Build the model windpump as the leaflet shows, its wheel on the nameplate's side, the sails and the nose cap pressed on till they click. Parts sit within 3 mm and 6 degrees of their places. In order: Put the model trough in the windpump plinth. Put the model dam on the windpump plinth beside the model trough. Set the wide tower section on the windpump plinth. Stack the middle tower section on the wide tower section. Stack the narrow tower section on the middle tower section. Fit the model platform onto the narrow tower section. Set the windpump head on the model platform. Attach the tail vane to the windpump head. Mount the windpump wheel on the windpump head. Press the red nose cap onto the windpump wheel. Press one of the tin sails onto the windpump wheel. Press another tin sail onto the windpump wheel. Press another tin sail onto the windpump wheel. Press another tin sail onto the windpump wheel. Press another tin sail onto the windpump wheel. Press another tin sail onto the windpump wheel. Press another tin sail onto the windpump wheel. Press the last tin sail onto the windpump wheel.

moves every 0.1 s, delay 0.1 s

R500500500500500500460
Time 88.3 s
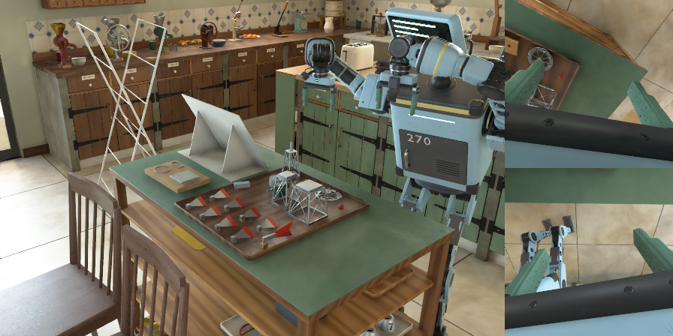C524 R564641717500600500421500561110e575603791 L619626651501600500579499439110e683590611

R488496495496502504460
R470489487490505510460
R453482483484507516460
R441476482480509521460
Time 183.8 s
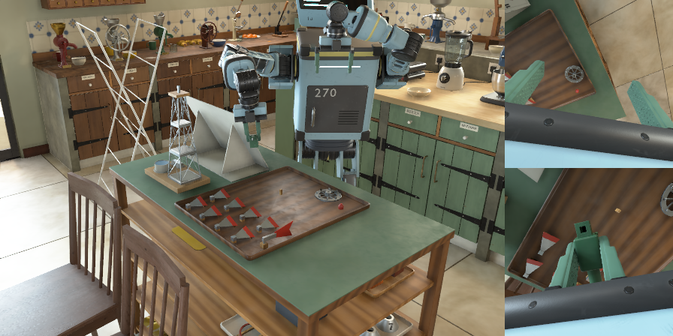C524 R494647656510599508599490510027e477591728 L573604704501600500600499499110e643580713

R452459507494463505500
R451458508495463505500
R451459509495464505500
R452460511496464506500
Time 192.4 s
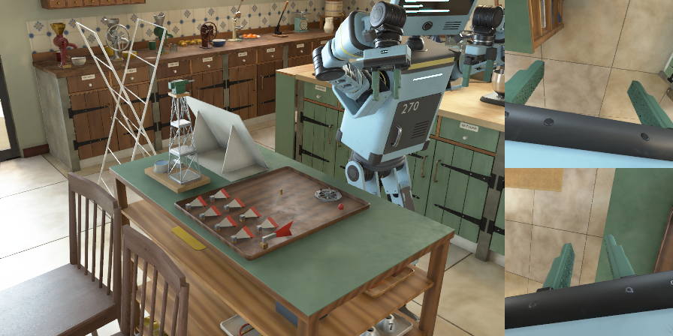C524 R583587553495587451416522549040e560581638 L688604654500600501584499554110e742581699

B536517471
B540519468
B544521464
B548523461
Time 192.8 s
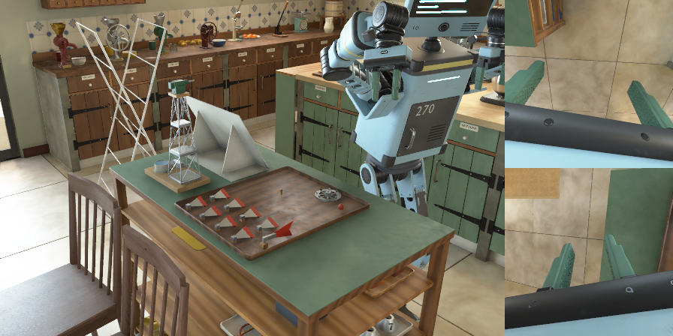C524 R581587550490587452421523557040e566581637 L695604641501600500589499546110e753581681

B552524457
B556525455
B559526452
B562528450
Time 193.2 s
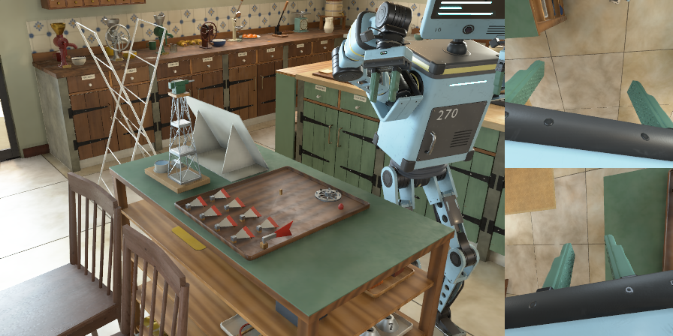C524 R578587547484587454430523567040e575581635 L704604621501600500594499533110e766581653

B564529448
B566529447
B567529446
B568530445
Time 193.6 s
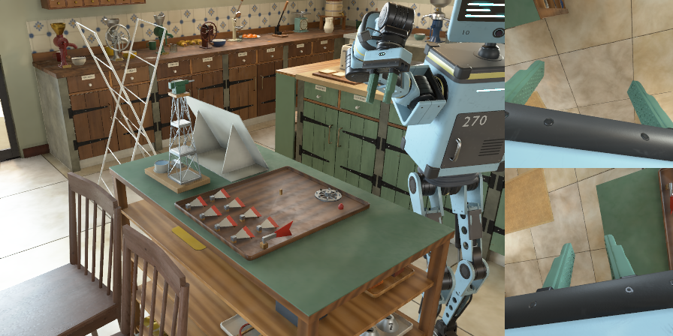C524 R575587544478587456439523576040e583581632 L709604600501600500598499520110e774581628

B568530445
B567530446
B567530446
B566529447
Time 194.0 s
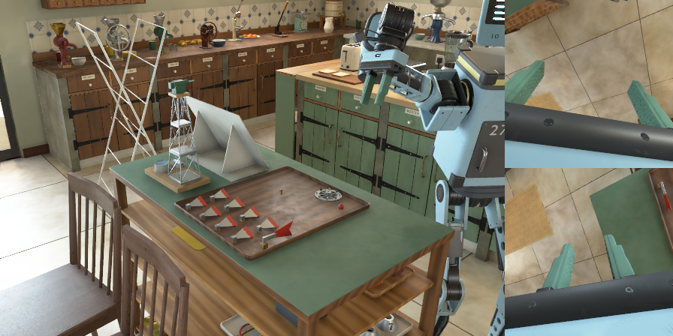C524 R570587540470587461455523586040e594581625 L712604571501600500600499501110e781581582

B564529448
B561528450
B559527452
B556525455
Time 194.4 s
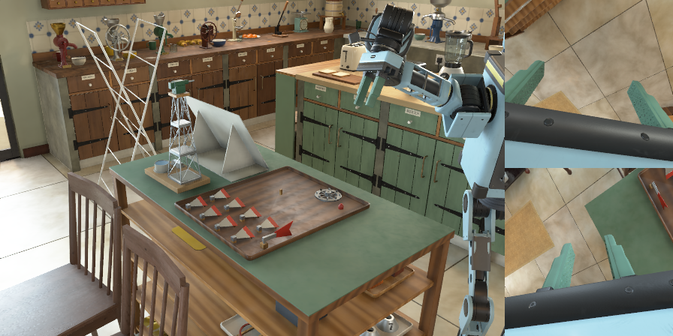C524 R565587538464587466468522592040e602581619 L710604547501600500599499486110e780581547

B553524457
B548522461
B544520464
B540519468
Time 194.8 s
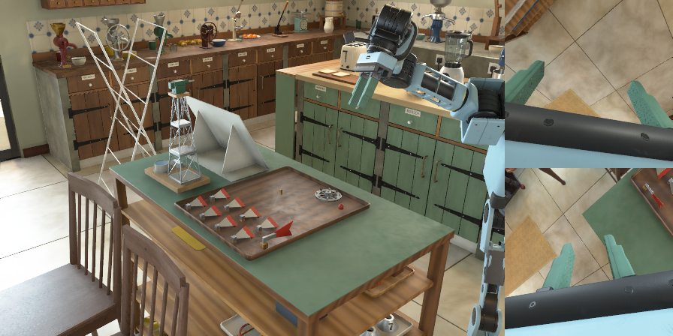C524 R560587537461587471479522595040e607581613 L706604528501600500597499475110e775581520

B535517471
B530514475
B524512480
B519509485
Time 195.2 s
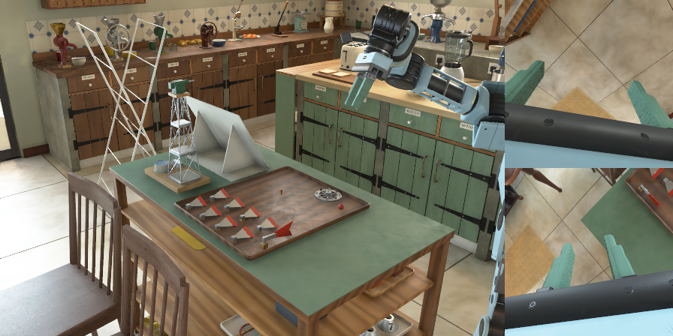C524 R558587537459587474487522597040e610581609 L702604517501600500594499467110e771581504

B514507489
B508504493
B504501497
B506499496
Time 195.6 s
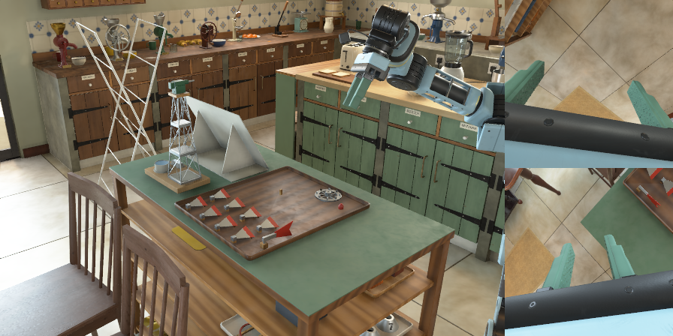C524 R557587537458587475489522597040e611581607 L700604513501600500594499465110e769581499

B514499491
B524498484
B534496478
B542495472
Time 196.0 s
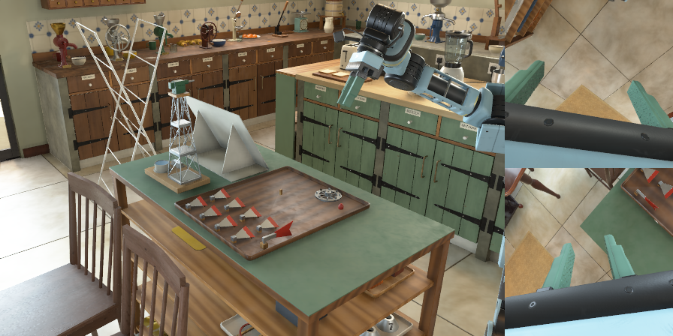C524 R552587538457587476492523597040e609581606 L695604510500600500592499462110e764581494

B549494468
B555493463
B560492460
B565492457
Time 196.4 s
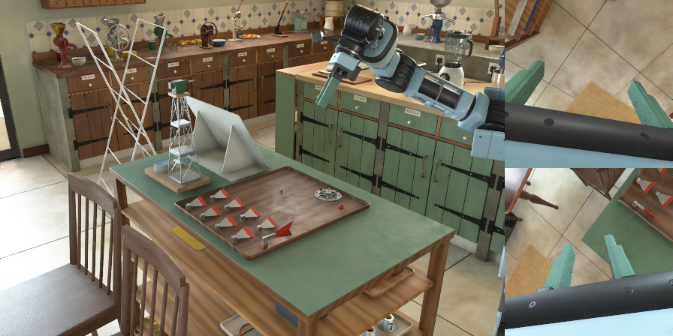C524 R534587539455587481504523597040e598581600 L673604494501600500587499451110e738581469

B568491456
B569490454
B569490454
B569491454
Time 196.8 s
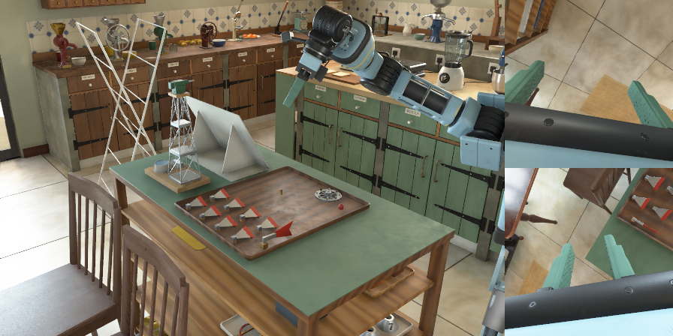C524 R516587541453587487515522596040e589581595 L649604480501600500581499441110e715581451

B567491456
B563491459
B558492462
B552494465
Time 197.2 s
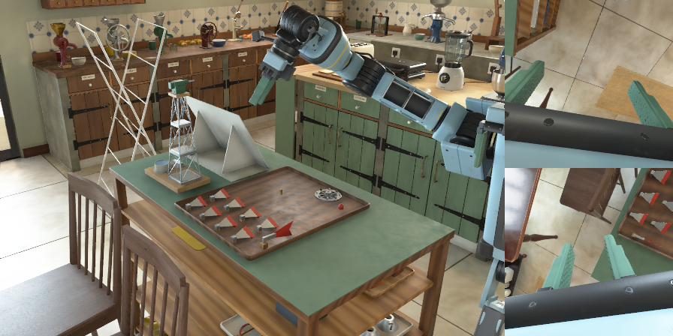C524 R495588547452587494529522593040e573581590 L617604468501600500572499430110e675581427

B545495469
B537495475
B529496481
B521498486
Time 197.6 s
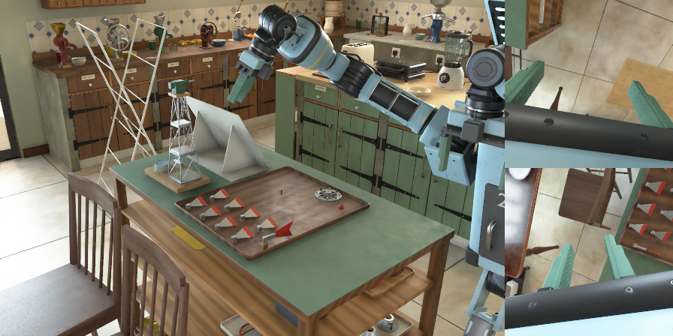C524 R484587552451587498536522591040e566581589 L600604464501600500566499425110e654581419

B512499492
hold
hold
hold
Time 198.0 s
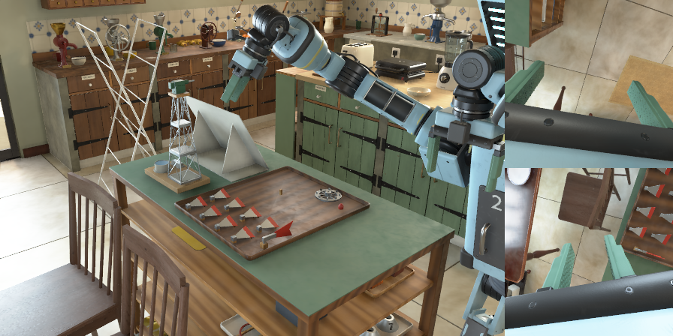C524 R483587553451587498537522590040e564581589 L597604464501600500565499424110e650581417

hold
hold
R502509501497509496490
R506519504494518492500
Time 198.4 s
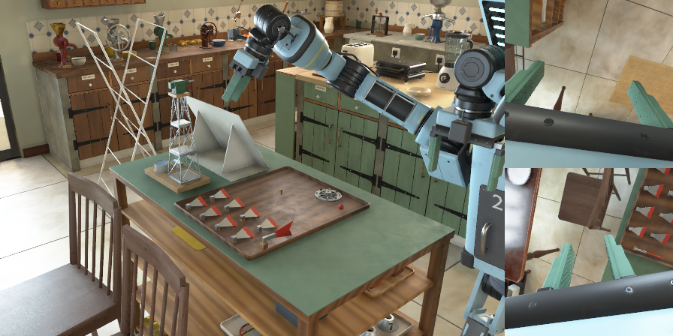C524 R483589554453588499542523588036e564581589 L597604464501600500565499424110e650581417

R508533506494526489500
R507546507494531488500
R506555506495533488500
R506559504497534489500
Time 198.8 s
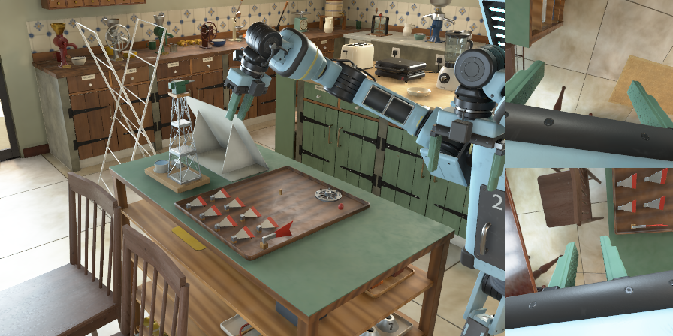C524 R486607556471595508578519559030e562587588 L597604464501600500565499424110e650581417

R506560503499534490500e493515497
R506561503500535491500e492515494
R506561502501535492500e491515491
R507563503503535492500
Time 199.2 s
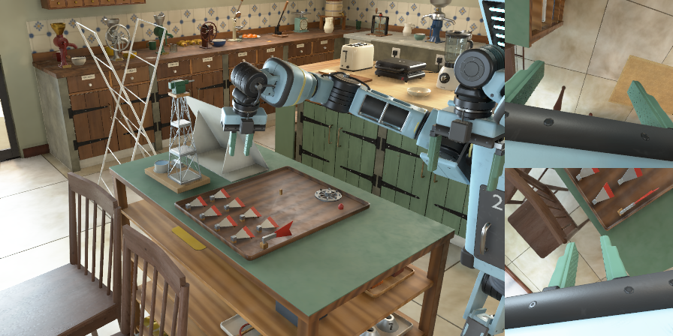C524 R489633557492598518599506512030e558594586 L597604464501600500565499424110e650581417

R509562503505534492500
R511562504506534493500
R513560504508534493500
R516559506509534493500
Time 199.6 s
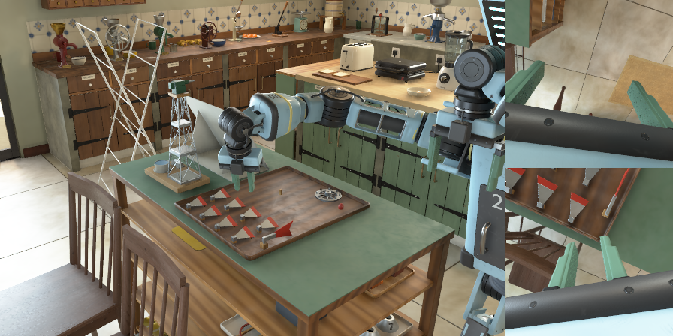C524 R493660559515595525592495461030e553603579 L597604464501600500565499424110e650581417

R520558508510533494500
R522555510511531494500e494524487
R520545509509524495500
R515533507506515497500
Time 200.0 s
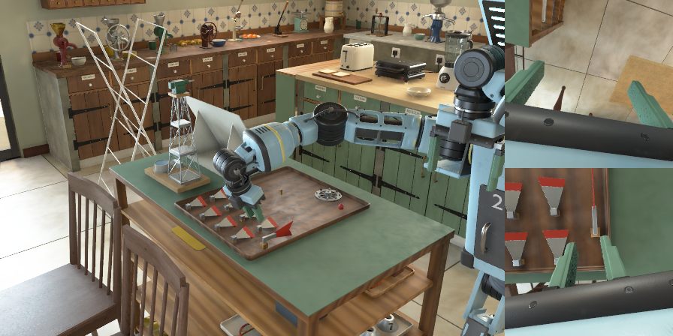C524 R502683563537589528566496425030e551613574 L597604464501600500565499424110e650581417

R509517505503507499500
hold
R500500500
R500500500500500500500
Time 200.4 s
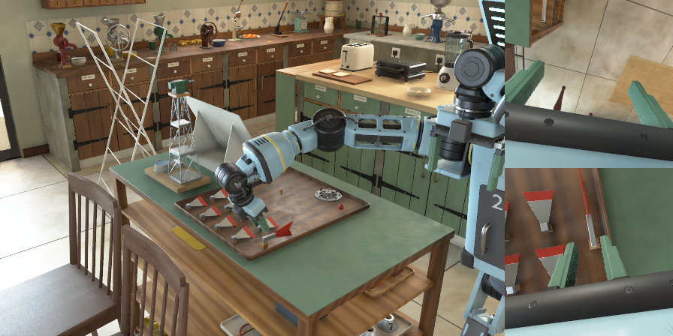C524 R504688564539588528561498421030e551615574 L597604464501600500565499424110e650581417

R501502501
R508509503499501500500
R514517506498503500500
R514519507
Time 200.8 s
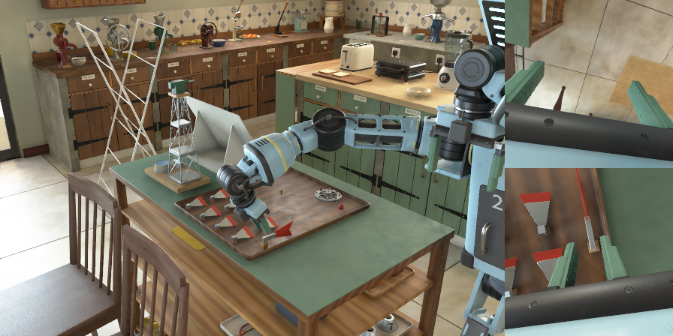C524 R507691565540588526559497420030e552616578 L597604464501600500565499424110e650581417

R511519506e504508513
R508517505e503509509
R507515505
R504508503
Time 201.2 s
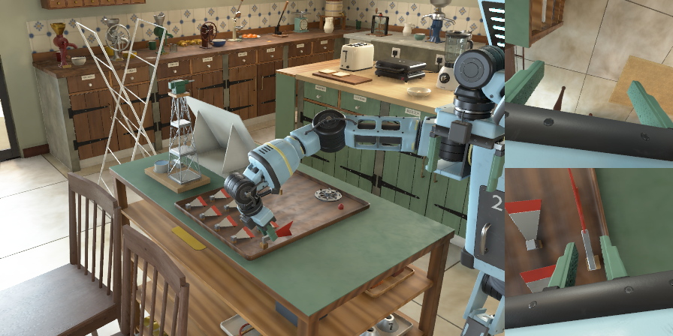C524 R511699567540588526559497419030e553619582 L597604464501600500565499424110e650581417

R502504501
L500500500
R500500499500500500469
R500500500
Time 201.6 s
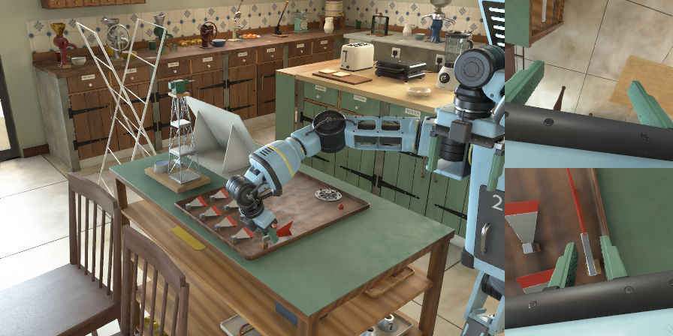C524 R512700568540588526559497419030e553619582 L597604464501600500565499424110e650581417

hold
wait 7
R501500500
hold
hold
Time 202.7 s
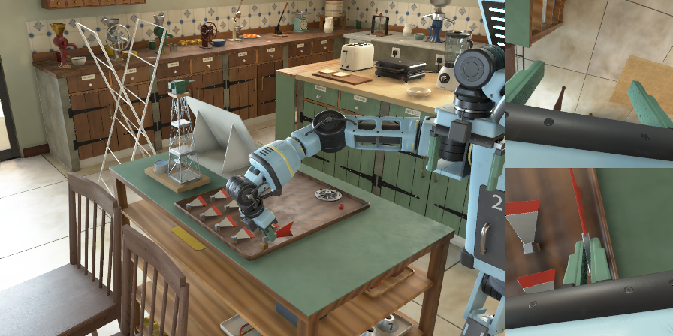C524 R512700568540588526559497419007e553619582 L597604464501600500565499424110e650581417

R501492500
R501483500
R500477500
R499474500499499501500
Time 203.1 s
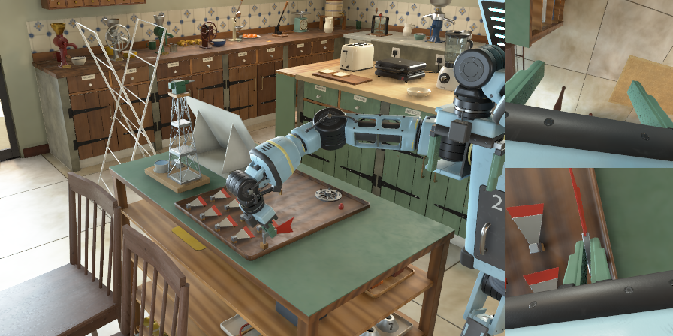C524 R512694568540588526559497419007e554617585 L597604464501600500565499424110e650581417

R493464500495494503500
R486454498491488507500
R477448497488481511500
R471446496486475513500
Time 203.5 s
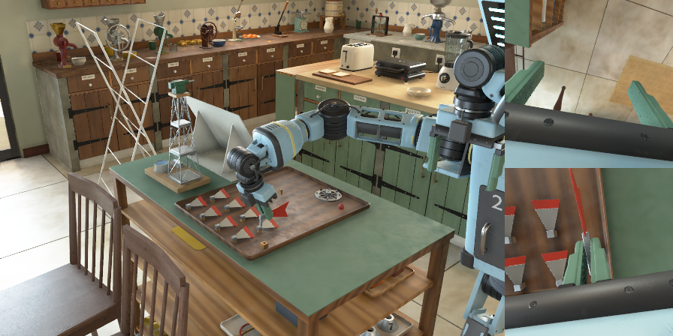C524 R506675567526594520572495431007e558611593 L597604464501600500565499424110e650581417

R467444495487472515500
R468443494489471516500e506485509
R470441493492470516500e506484506
R473440493494469516500
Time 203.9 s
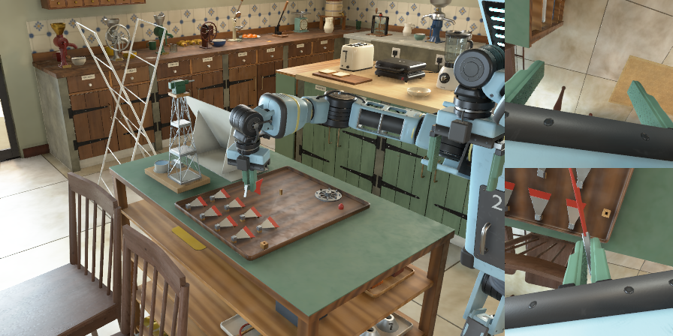C524 R493650565497600509595506468007e561605597 L597604464501600500565499424110e650581417

R475440493497469516500
R476439493499469517500
R479438493501469517500
R481438493502469517500
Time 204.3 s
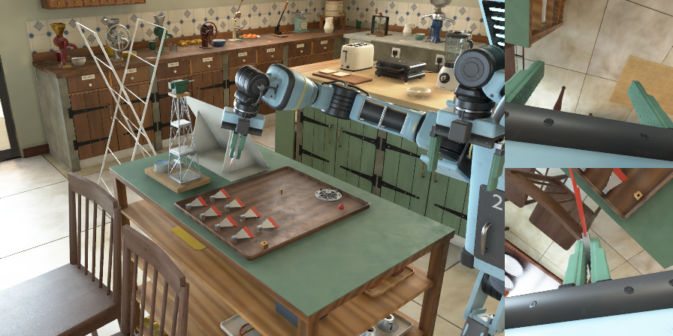C524 R483624562470595498595530513007e562599597 L597604464501600500565499424110e650581417

R482440493503469517500
R483442494505469518500e501483495
R485444494506470518500e503483494
R486448495507472518500e504483495
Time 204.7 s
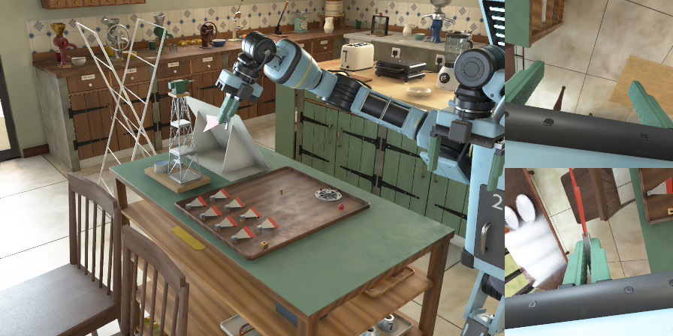C524 R475598559450585485568550554007e563592594 L597604464501600500565499424110e650580418

R489461496506477515500
R492471497504484511500
R495485498502492506500
hold
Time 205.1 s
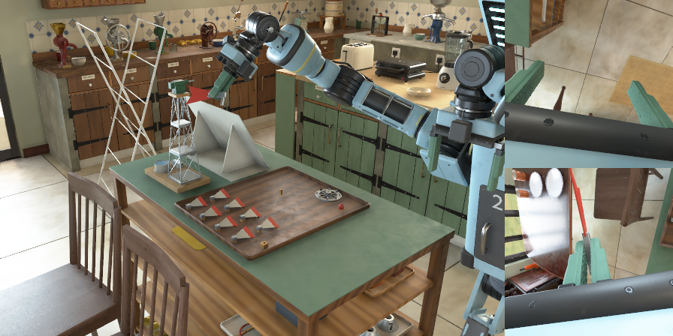C524 R472585558441577477544555571007e563588592 L597604464501600500565499424110e650581417

hold
hold
B499500501
B495501504
B487503512
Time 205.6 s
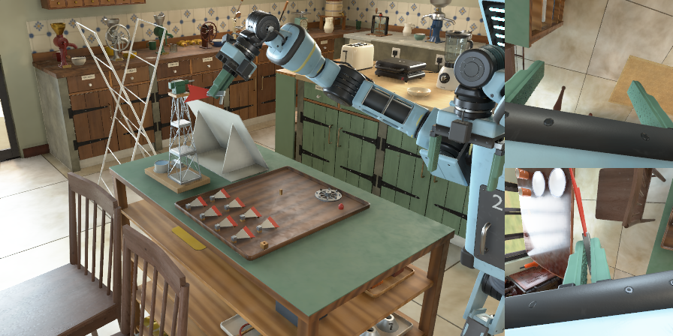C524 R472586557441577476543555571007e563588592 L598604464501600500565499424110e651581418

B478504521
B469506529
B461507537
B453508544
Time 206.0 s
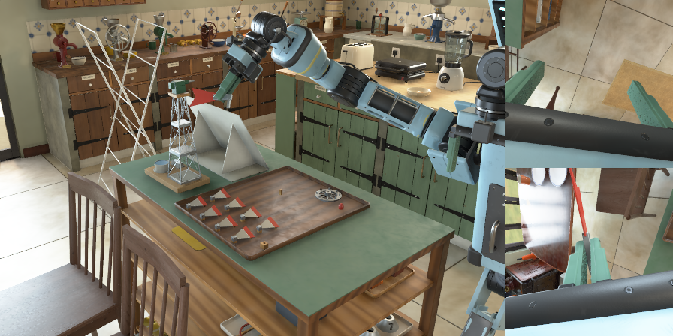C524 R479586547443577472537555575007e568588589 L613604464501600500571499430110e670581422

B447509550
B442510555
B437510560
B433510563
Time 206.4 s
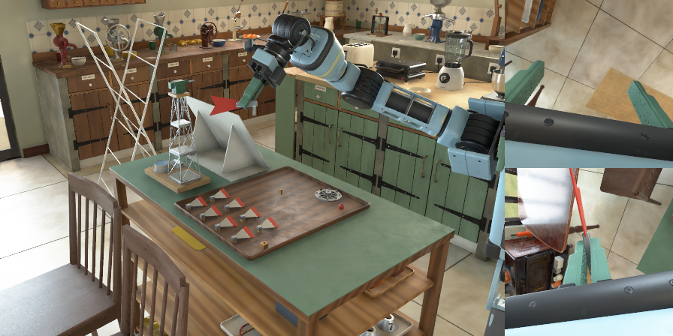C524 R497586528448577463525555580007e577588584 L642604467501600500582499442110e705581436

B431510565
B431510565
B431511565
B433511563
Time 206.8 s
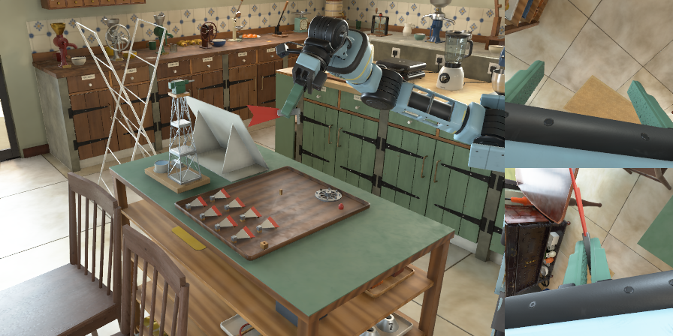C524 R522586510456577453509555583007e590588580 L676604479501600500591500460110e744581460

B436510560
B440509557
B446509552
B452508546
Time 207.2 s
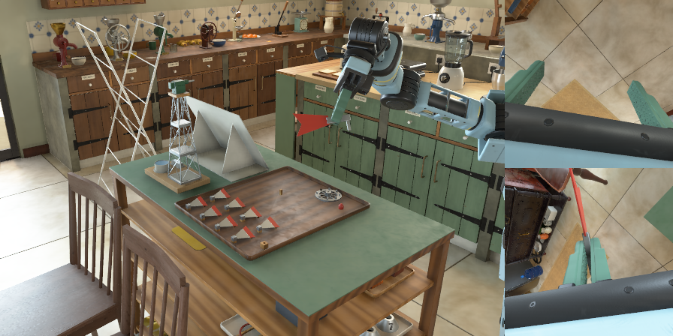C524 R547585498465577446494555583007e601588578 L704604494500600500597500476110e774581486

B459507539
B467506532
B475505524
B484503515
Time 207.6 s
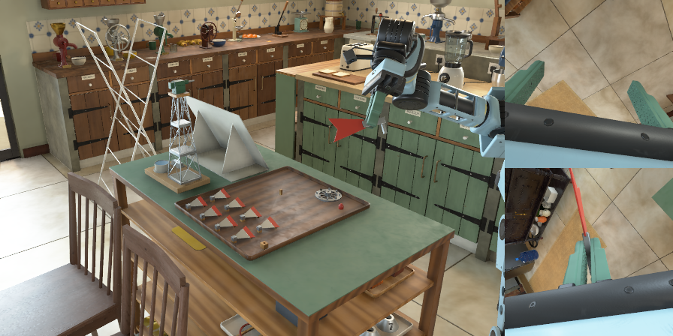C524 R562585493470577443486555582007e608588579 L718604505500600500599500486110e788581504

hold
B497499502
B494497503
B488494506
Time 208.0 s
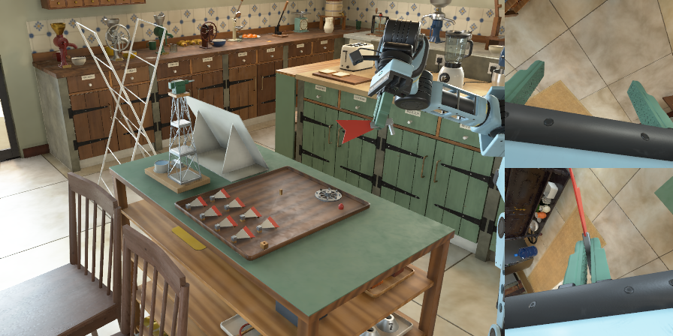C524 R563586491471577443485555582007e608588579 L719604505501600501599499487110e790581507

B482491508
R500498505 B477488511
B472486513
B468483516
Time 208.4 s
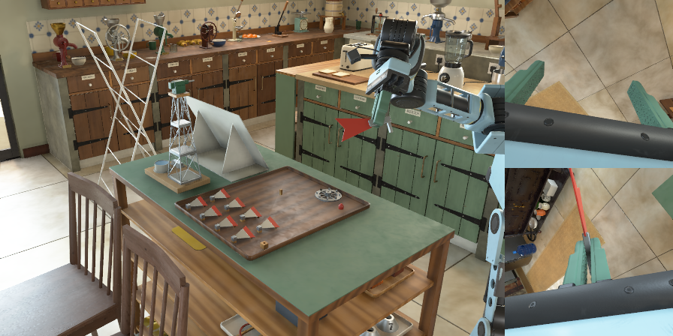C524 R563585497473577442482555581007e605588585 L719604515501600500600499490110e789581518

B464481518
B460478520
B455476521
B452474523
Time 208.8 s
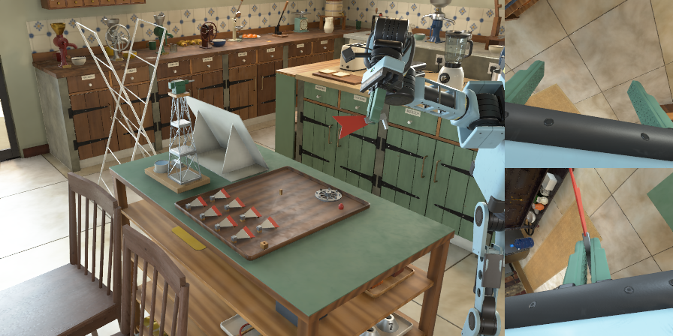C524 R562585504477577441478555580007e599588595 L716604532501600500600500496110e786581539

B449472525
B446470527
B443469528
B440468529
